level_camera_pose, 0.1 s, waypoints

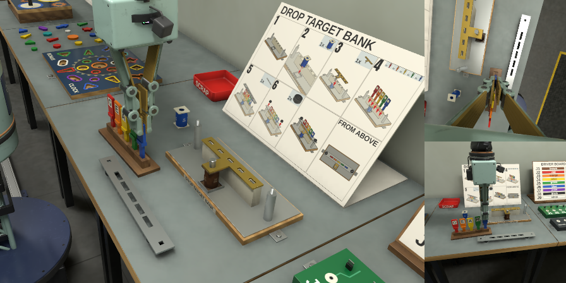R -115 399 682, 0 100 0, -82 0 -58, 4. Base. Camera 506, 3 54 84, 100 -6 0
R471600420500600500418500442004 B500500500

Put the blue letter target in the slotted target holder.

R471601420500600500418500442000 B500499500
